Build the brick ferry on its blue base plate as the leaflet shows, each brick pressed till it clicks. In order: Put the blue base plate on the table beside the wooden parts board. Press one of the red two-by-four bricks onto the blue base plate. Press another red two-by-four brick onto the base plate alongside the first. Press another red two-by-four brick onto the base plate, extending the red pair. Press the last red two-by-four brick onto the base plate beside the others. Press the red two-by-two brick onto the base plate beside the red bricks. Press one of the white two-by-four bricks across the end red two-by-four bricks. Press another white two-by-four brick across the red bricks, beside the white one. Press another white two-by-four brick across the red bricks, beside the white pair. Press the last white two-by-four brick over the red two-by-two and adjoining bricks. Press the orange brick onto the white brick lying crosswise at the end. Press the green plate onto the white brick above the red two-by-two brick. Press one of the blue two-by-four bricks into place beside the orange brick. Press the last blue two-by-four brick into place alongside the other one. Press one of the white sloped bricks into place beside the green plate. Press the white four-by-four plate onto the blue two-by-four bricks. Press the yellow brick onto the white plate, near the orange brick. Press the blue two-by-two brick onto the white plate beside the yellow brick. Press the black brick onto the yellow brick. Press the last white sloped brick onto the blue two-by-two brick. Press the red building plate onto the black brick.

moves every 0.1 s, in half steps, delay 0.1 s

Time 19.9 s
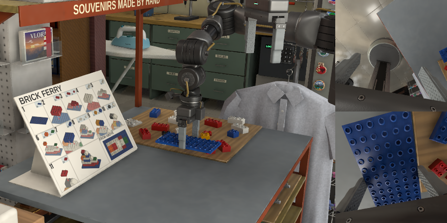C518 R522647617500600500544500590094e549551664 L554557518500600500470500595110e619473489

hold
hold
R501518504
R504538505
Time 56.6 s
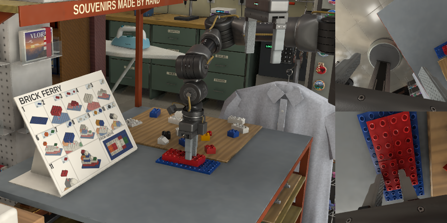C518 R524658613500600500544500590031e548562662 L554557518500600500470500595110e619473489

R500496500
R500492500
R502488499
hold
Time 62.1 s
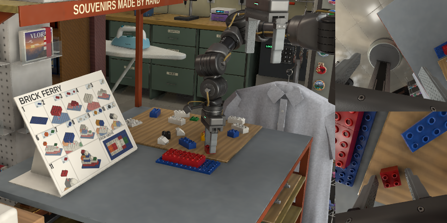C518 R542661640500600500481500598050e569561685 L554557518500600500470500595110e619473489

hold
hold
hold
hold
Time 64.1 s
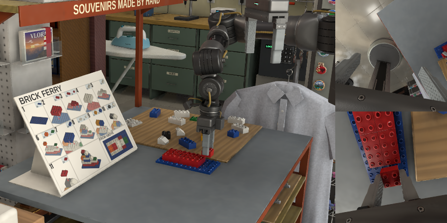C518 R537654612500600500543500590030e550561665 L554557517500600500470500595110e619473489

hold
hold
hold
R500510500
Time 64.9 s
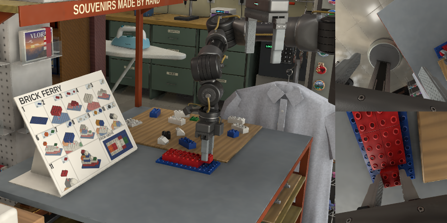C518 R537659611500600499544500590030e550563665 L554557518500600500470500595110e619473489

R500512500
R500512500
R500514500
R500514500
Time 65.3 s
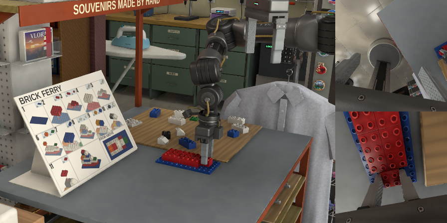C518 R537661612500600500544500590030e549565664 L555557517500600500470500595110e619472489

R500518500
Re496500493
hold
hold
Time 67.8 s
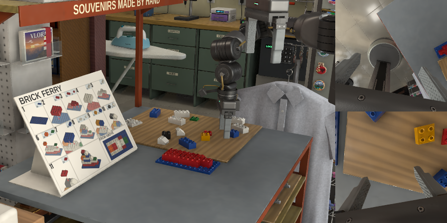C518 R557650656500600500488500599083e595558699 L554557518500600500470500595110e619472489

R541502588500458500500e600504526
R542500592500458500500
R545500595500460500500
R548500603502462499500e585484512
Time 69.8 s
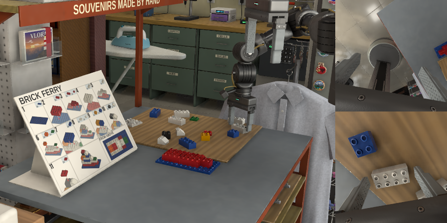C518 R576661697500600500439500579083e625556705 L554557518500600500470500595110e619473489

hold
R500500500
R500500500500500500467
hold
hold
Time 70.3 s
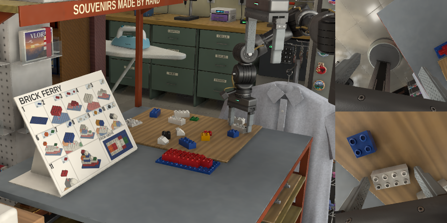C518 R576661697500600500439500579082e625556705 L554557518500600500470500595110e619473489

hold
hold
hold
R499496498
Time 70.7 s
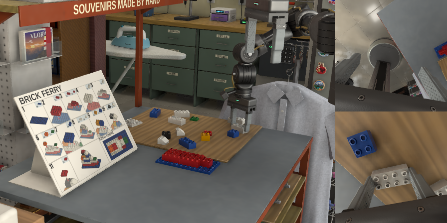C518 R576661697500600500439500579062e625556705 L554557518500600500470500595110e619473489

R496474495e511502501
R490452488
R472448469500506500500
R450460446499514498500
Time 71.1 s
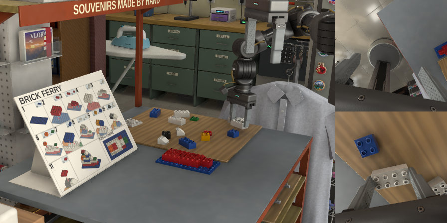C518 R574654695499600500440500580062e626555705 L555557518500600500470500595110e619473489

R432478429499522498500
R426494422499530498500
R426500420500534500500
R429500423500536500500
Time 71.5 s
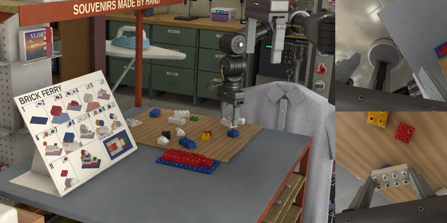C518 R559651680500600500456500590062e609556703 L554557518500600500470500595110e619473489

R432498427500538500500
R437498429500538500500
R437498431501538502500
R436500434501536502500
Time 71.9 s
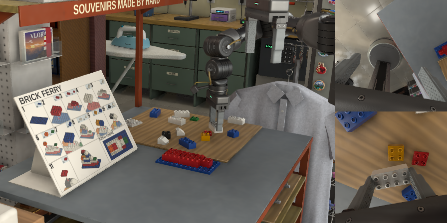C518 R546651665500600500481500598062e590558698 L554557518500600500470500595110e619473489

R439500435498536501500e420502464
R440500434498538501500e420498457
R438498433500538500500
R435498432500538500500
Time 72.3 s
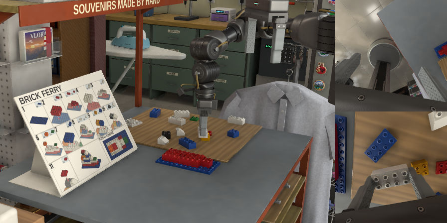C518 R533651652500600500508500600062e574558689 L554557518500600500470500595110e619473489

R432498427500536500500
R429500423500536500500
R426500420501534502500
R428502421501530502500
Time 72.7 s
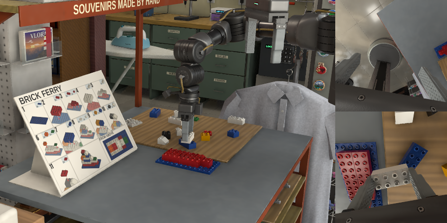C518 R518651636500600500533500594062e558559676 L554557518500600500470500595110e619473489

R440506433500522500500
R453512447500516500500
R473510473e475500466
R491504490
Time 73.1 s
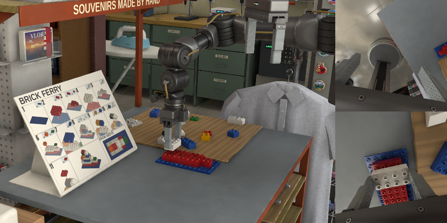C518 R508653625500600500544500590062e549561664 L554557517500600500470500595110e619472489

hold
hold
hold
R498506501
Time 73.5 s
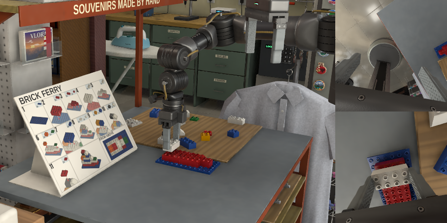C518 R508653626500600500544500590062e549560664 L554557518500600500470500595110e619472489

R498510501
R498514501
R500512500
R500514500
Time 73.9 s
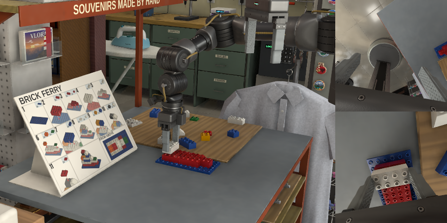C518 R508655626500600500544500590062e548562663 L554557518500600500470500595110e619472489

R500516500
R502518499
R502524499
R500526500
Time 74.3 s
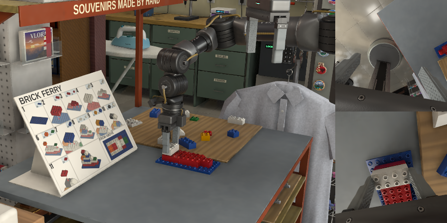C518 R508657626499600500544500590062e548563663 L555557517500600500470500595110e619472489

hold
hold
R502510499
R502500499500500500513
hold
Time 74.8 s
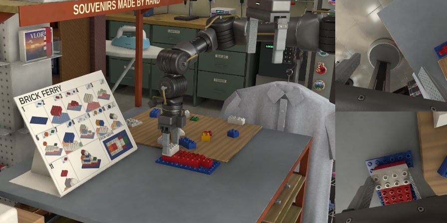C518 R508657626500600500544500590062e548563663 L555557517500600500470500595110e619472489

R500498500
hold
R502492499
R503470503
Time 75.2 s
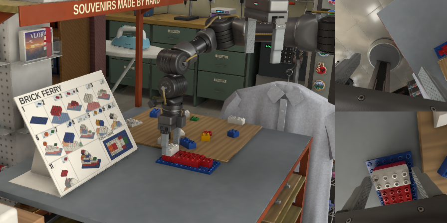C518 R508657626500600500544500590075e548562663 L554557517500600500470500595110e619472489

R505446511500502500508
R523438533500510500500e524456539
R540450557501520502500e543460560
R555472577501528504500e561480576
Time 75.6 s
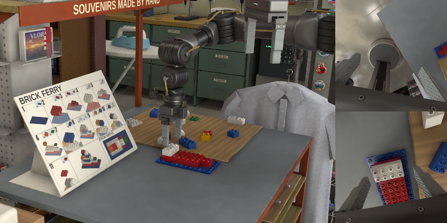C518 R511647630499600500548500588083e554555671 L554557517500600500470500595110e619473489

R560492588503534503500e569498575
R560504586503536503500
R554508582506538505500
R551506572506538505500
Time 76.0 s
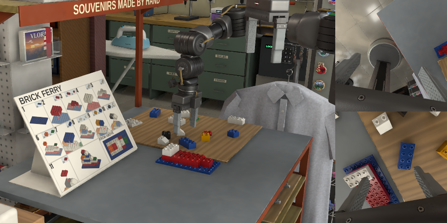C518 R523645647496600502567501574083e568556685 L554557518500600500470500595110e619473489

R551504570505538503500
R548504569505536503500
R546506568505536503500
R545506566505538503500
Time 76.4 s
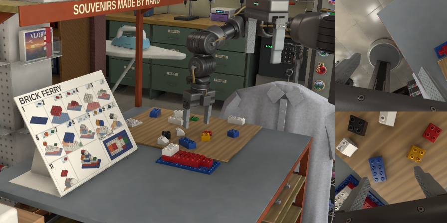C518 R534646663495600508586500551083e581557693 L554557517500600500470500595110e619473489

R545506566507538502500
R544504564507538502500
R544504564507538502500
R547504565507538502500
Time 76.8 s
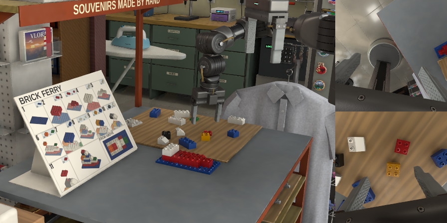C518 R542647675496599513596500529083e592557698 L554557518500600500470500595110e619473489

R547504565506536500500
R547504565506536500500
R547504565506538500500
R550506568506538500500
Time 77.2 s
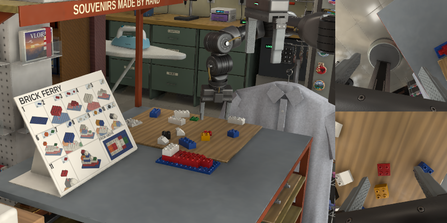C518 R551648688499598517600500503083e602557702 L554557518500600500470500595110e619473489

R552504570506538498500
R556504575506538498500e540478509 Le500500500
R557506579506538498500e535468506
R562506586508536498500e535468504
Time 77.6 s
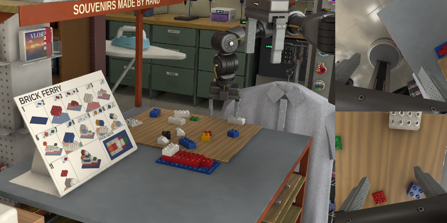C518 R562649703506598521597500476083e611553703 L554557518500600500470500595110e619472489

R562508588506532498500e537482505
R556514575506524498500
R542520556504518499500
R524514530
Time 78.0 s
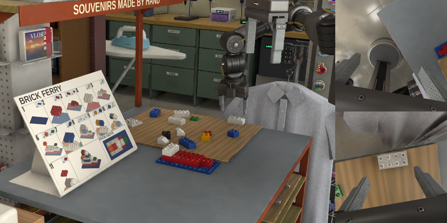C518 R574652719511597522590500456083e616551704 L554557518500600500470500595110e619472489

R508506512
R500500500
hold
hold
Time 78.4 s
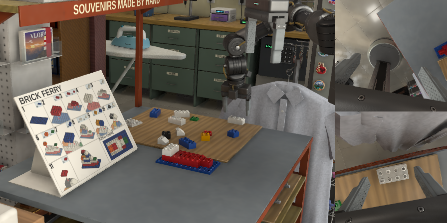C518 R576653722512597523589500454083e617551704 L554557517500600500470500595110e619472489

hold
R502514499
R502528499
R502532499
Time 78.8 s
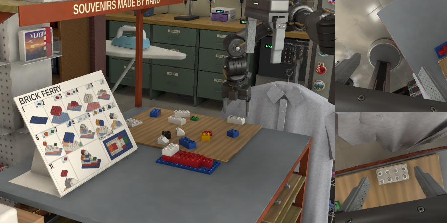C518 R576656722512597523589500454083e615551704 L554557518500600500470500595110e619472489

R500528500
R500520500
R502514499
hold
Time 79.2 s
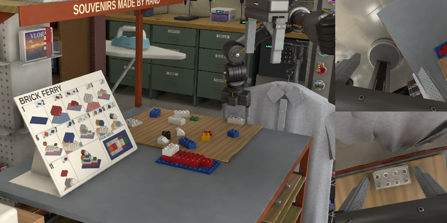C518 R576661722512597523589500454083e613552704 L554557518500600500470500595110e619472489

hold
R499500498
R500500500500500500467
R500500500
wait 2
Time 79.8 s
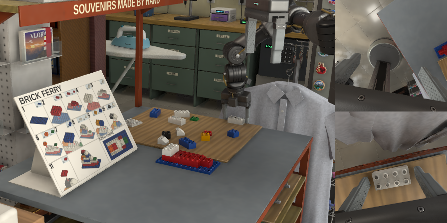C518 R576661722512597523589500454065e613552704 L554557518500600500470500595110e619472489

hold
hold
R499486496
R495464491
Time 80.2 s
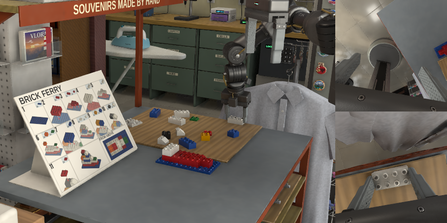C518 R576661722512597523589500454062e613552704 L554557518500600500470500595110e619472489

R483452472500496500500
R466456443500486500500
R451470421500476500500
R446486410500468500500
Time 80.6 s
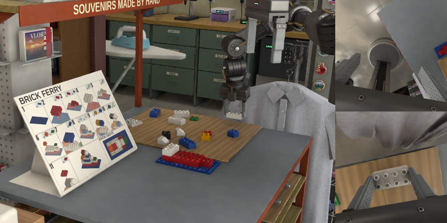C518 R572652714510597524591500460062e613551704 L555557518500600500470500595110e619472489

R446494410500466500500
R447496416500464500500
R452496423500462500500
R455496428500462500500
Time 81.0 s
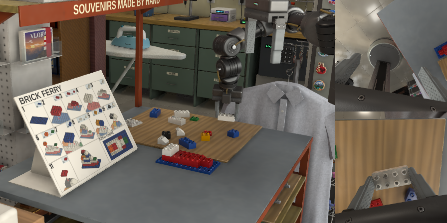C518 R560651697504597526599500483062e603554702 L554557518500600500470500595110e619472489

R458496431499462498500
R458496431498462501500
R459498433500464500500
R459498433500462500500
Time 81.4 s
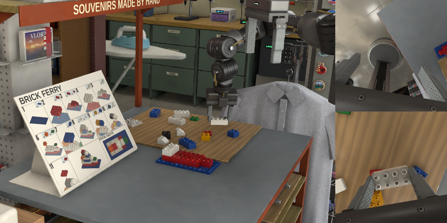C518 R552650683497597525599500510062e593557699 L554557518500600500470500595110e619472489

R459496435500462500500
R462496436498462501500
R459496435500462500500
R459496435500462500500
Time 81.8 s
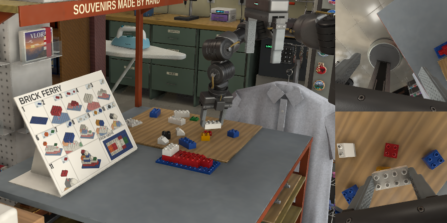C518 R542649668490597523592500540062e584560694 L554557518500600500470500595110e619472489

R459496433500464500500e450510473
R461496432500464500500e449504469
R460496431500462500500e448498468
R457496427500462500500e445494462
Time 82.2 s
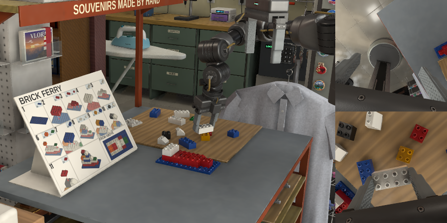C518 R535649656485597521580500560062e573561688 L554557518500600500470500595110e619473489

R456496423500462500500e441486457
R453496420498462501500e438472448
R449496415498464501500e436472442
R445496408500464500500
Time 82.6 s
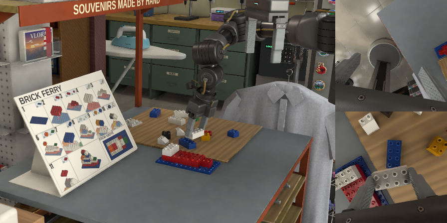C518 R526648640480597515561500579062e560557678 L554557518500600500470500595110e619473489

R451500413500470500500
R459506427500478500500
R473510452499488502500
R487506477
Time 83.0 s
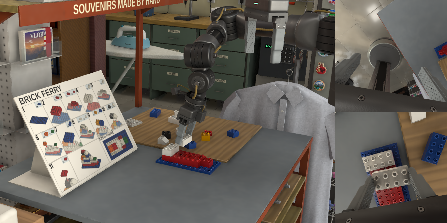C518 R516649624478597512545500589062e550557666 L554557517500600500470500595110e619473489

hold
R502498501500500500500
hold
R500502500
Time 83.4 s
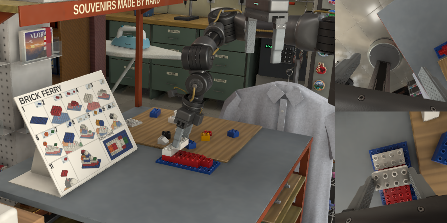C518 R515649622476597511544501590062e550558666 L554557518500600500470500595110e619473489

R500512500
R500520500
R500524500
R498520501
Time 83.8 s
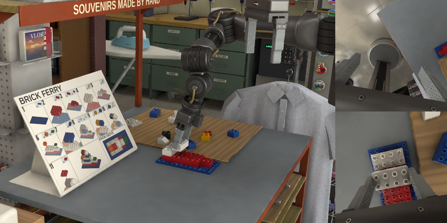C518 R515652622477597511544500590062e550560666 L554557517500600500470500595110e619473489

R498516501
R500512500
R499514498
R500516500
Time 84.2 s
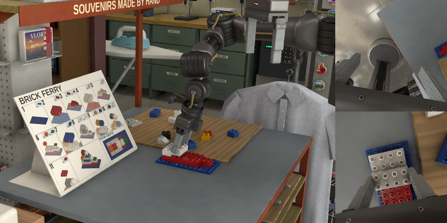C518 R515655622477597511544500590062e550561665 L554557517500600500470500595110e619473489

R500518500
R500524500
hold
hold
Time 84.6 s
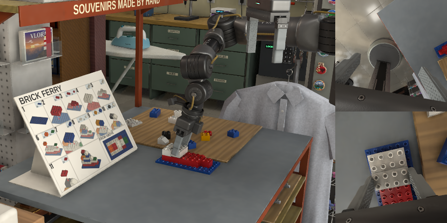C518 R515657622476596512544500590062e549562665 L555557517500600500470500595110e619473489

R501510502
R502500501499500498513
hold
R502498499
